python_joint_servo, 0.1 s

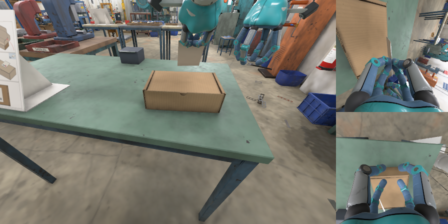R joints 73 47 -64 80 84 -92 -80, 533 -234 158, -1 -1 -100, -60 80 -1, 39, tips 0 -26 123, 27 0 123, 0 26 123, -26 0 123. L joints 101 14 -93 84 53 -71 -36, 540 -68 202, 71 -5 -70, 55 66 51, 0, tips 0 6 123, 8 0 121, 0 -7 122, -7 0 122. Torso joints 485. Base. Head 0 40. Camera 159 1 269, 77 0 -64, 0 -100 0
right.servo_j([1.282, 0.814, -1.114, 1.403, 1.460, -1.611, -1.398])
right.gripper.move(0.039)
right.move_thumb(0.000, -0.026, 0.123)
right.move_index(0.027, 0.000, 0.123)
right.move_middle(0.000, 0.026, 0.123)
right.move_ring(-0.026, 0.000, 0.123)
left.servo_j([1.764, 0.245, -1.622, 1.473, 0.932, -1.247, -0.628])
left.gripper.move(0.000)
left.move_thumb(0.000, 0.006, 0.123)
left.move_index(0.008, 0.000, 0.121)
left.move_middle(0.000, -0.007, 0.122)
left.move_ring(-0.007, 0.000, 0.122)
torso.move(0.485)
base.move(0.000, 0.000, 0.000)
head.move(-0.001, 0.697)

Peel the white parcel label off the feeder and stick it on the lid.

right.servo_j([1.344, 0.675, -1.128, 1.166, 1.439, -1.607, -1.530])
right.move_ring(-0.027, 0.000, 0.123)
left.servo_j([1.737, 0.215, -1.641, 1.452, 0.896, -1.240, -0.605])
left.move_thumb(0.000, 0.000, 0.119)
left.move_index(0.002, 0.000, 0.118)
left.move_middle(0.000, 0.003, 0.116)
left.move_ring(0.003, 0.000, 0.117)
base.move(0.002, 0.001, -0.009)
